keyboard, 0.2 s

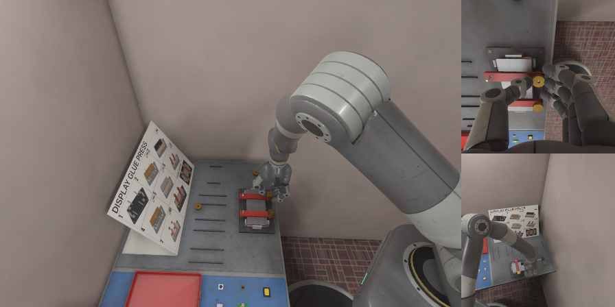R 178 737 537, 0 100 0, 100 0 -7, 21, tips 0 -22 176, 30 16 177, 0 22 178, -30 16 176. Base. Camera 810, 2 70 72, 100 -3 0

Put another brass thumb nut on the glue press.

> f1 e26 x14
